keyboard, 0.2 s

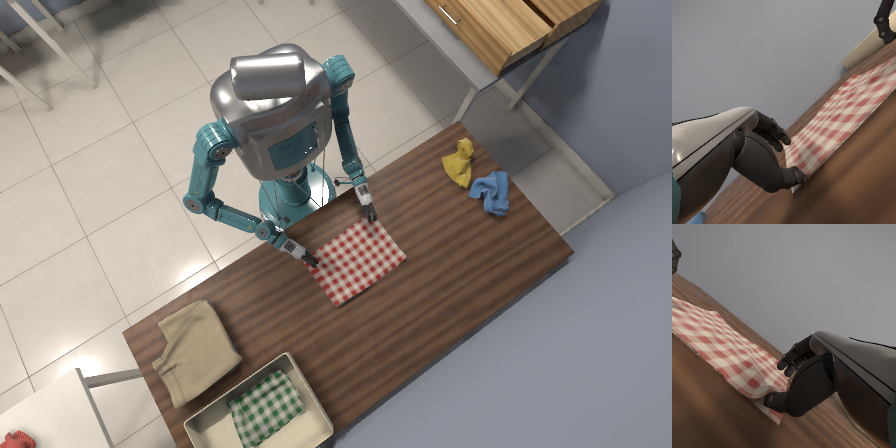R -95 1449 288, 54 78 -31, 59 -62 -53, 39, tips 15 19 124, 21 73 125, 4 73 125. L 140 1450 477, 26 79 -56, -32 61 72, 41, tips 15 -19 124, 23 -75 125, 4 -76 125. Base. Camera 1487, 0 96 29, 100 0 0

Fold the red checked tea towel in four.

R> z7 thumb 0 2 1 middle 0 1 0 L> z5 thumb 0 -2 0 index 0 2 0 middle 0 1 0
